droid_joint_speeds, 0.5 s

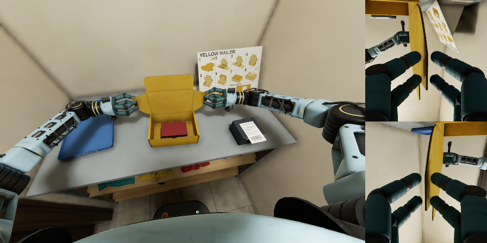R joints 83 53 -112 70 15 61 -29, 573 -172 990, 22 97 -10, -97 22 0, 11, tips 18 -14 131, 19 14 131, -19 13 131, -19 -13 132. L joints 48 51 -56 71 -25 63 -7, 572 176 990, 23 -97 -11, 97 23 0, 12, tips 19 13 131, 19 -14 131, -19 -14 131, -19 13 131. Torso joints 699. Base. Head -6 52. Camera 129 -8 1392, 61 -6 -79, -10 -99 0

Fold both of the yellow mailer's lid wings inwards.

[0.00, 0.12, 0.02, 0.23, 0.03, -0.20, -0.05, 1.00, 0.000, 0.015, -0.002, 0.000, -0.018, -0.003, 0.000, -0.013, -0.003, 0.000, 0.017, -0.003, -0.10, 0.11, 0.03, 0.22, 0.03, -0.20, 0.01, 1.00, 0.000, -0.011, -0.001, 0.000, 0.014, 0.000, 0.000, 0.011, -0.001, 0.000, -0.010, 0.000, 0.000, 0.000, 0.000, 0.000, 0.00, 0.00]
